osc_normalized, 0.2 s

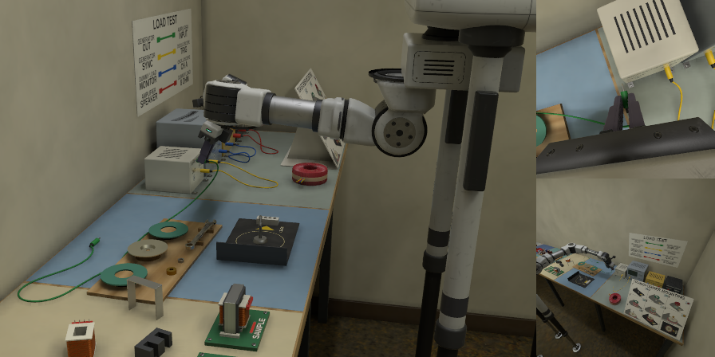R 753 -398 116, 40 -6 -91, -15 -99 0, 10. Base. Camera 308 1250 640, 15 -93 -33, -99 -16 1

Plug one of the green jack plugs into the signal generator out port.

[-0.042, -0.146, 0.017, 0.002, 0.002, 0.119, 0.99, 0.000, 0.000, 0.000]
